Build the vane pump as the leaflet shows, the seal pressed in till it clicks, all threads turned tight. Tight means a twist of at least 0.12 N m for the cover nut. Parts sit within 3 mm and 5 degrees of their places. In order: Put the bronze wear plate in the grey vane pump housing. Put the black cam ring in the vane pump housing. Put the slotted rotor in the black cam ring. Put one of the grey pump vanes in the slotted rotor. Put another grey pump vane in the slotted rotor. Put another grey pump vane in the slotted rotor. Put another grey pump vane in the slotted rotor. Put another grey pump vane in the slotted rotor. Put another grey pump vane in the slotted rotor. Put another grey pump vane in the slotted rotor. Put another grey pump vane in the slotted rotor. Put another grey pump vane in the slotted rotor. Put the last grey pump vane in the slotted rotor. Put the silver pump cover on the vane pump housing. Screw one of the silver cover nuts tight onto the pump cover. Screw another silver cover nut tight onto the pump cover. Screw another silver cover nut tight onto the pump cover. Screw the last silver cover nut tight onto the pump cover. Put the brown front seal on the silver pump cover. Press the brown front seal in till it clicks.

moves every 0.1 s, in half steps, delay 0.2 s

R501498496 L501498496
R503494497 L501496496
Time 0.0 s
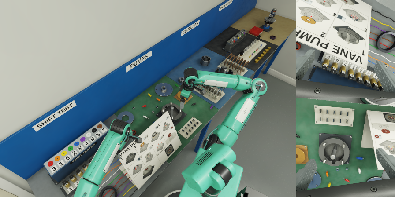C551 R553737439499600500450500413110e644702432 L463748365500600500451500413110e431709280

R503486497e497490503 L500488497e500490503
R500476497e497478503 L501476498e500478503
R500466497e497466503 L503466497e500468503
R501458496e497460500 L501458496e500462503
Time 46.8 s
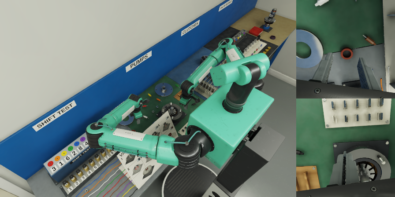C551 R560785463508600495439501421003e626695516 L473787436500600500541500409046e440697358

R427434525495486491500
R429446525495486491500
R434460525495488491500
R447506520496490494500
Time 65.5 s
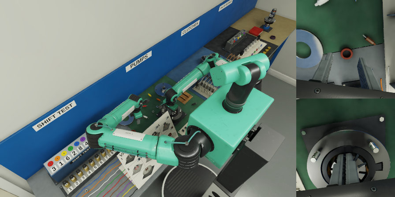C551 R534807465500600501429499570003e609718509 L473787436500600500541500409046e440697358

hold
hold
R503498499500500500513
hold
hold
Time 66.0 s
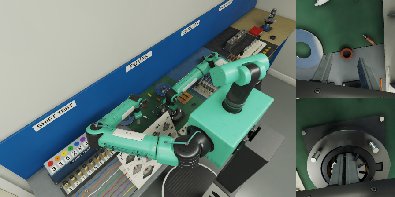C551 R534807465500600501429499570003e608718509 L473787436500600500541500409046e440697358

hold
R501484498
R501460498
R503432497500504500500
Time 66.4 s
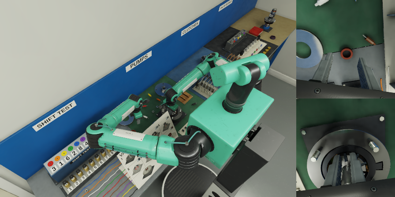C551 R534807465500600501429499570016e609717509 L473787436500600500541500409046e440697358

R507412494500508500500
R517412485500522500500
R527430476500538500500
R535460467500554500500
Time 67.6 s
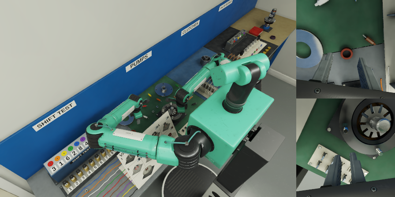C551 R550793450500600501509499600016e619721509 L473787436500600500541500409046e440697358

R542552461502564501500
R535548467502554501500
R528544474499540502500
R517538485499526502500e514522486
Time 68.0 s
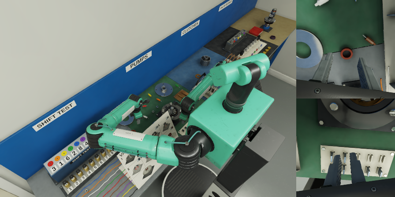C551 R559804442500600501554499584016e626734504 L473787436500600500541500409046e440697358

R507534492500512500500
R501526496
R501514498
R501504498
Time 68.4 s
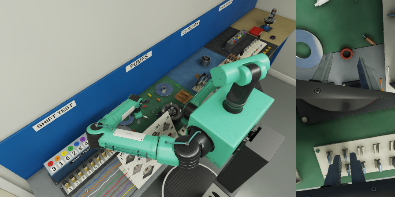C551 R563813438500600501571500571016e630740500 L473787436500600500541500409046e440697358

hold
hold
R501498498500500500484
hold
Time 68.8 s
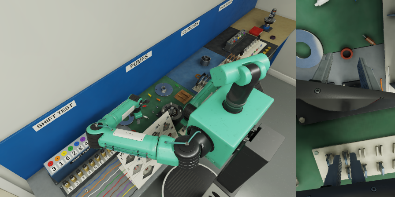C551 R563815438500600501571500571016e630740500 L473787436500600500541500409046e440697358

hold
hold
R503488499
R503470499
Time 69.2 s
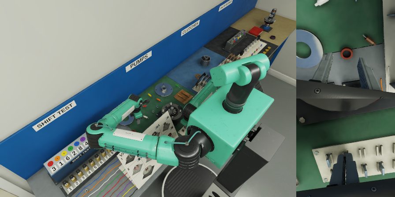C551 R563815438500600501571500571003e630740500 L473787436500600500541500409046e440697358

R497454503500504500500
R490450509500512500500
R478452521500526500500
R463458537500542500500e490484509
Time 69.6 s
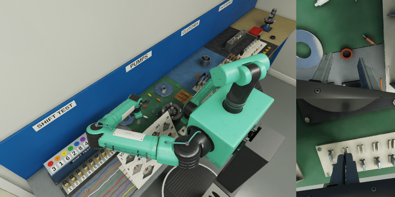C551 R563808439500600500572500569003e630739501 L473787436500600500541500409046e440697358

R450464549500554500500e486486507
R443470555500560500500e483492504
R443476555500562500500e482498501
R443482555502562501500
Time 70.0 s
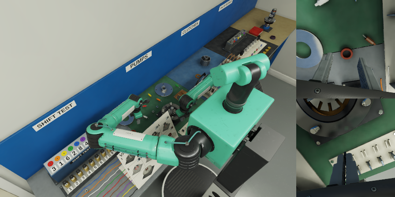C551 R554800447500600500590500543003e628736502 L473787436500600500541500409046e440697358

R446490549502558501500
R452500543502552501500
R465512533500540500500
R478520521500526500500
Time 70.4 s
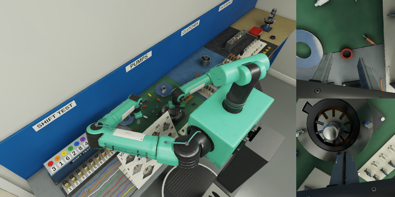C551 R542797458500600501600500501003e624736502 L473787436500600500541500409046e440697358

R489520511501512503500
R497512503501504503500
hold
R503500499
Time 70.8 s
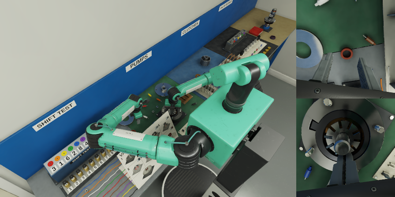C551 R538801463500600501599500484003e622739501 L473787436500600500541500409046e440697358

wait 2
R501504498
R503508499
R503512497
R503514499
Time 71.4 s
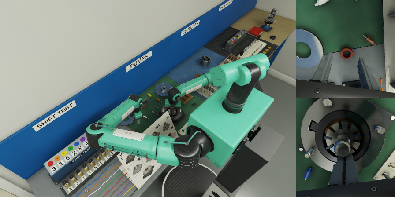C551 R538802463500600501599500484003e623739500 L473787436500600500541500409046e440697358

R501518498
R502518501
R502512501
R501506503
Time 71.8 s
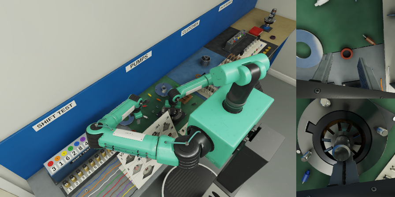C551 R538805463500600501599500484003e623740500 L473787436500600500541500409046e440697358

hold
hold
hold
R502500501500500500513
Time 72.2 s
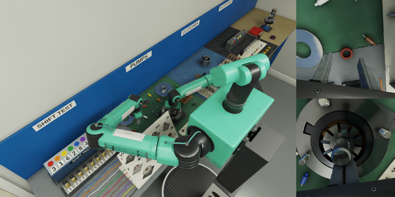C551 R538807463500600500599500485003e623741499 L473787436500600500541500409046e440697358

hold
hold
hold
R503488499
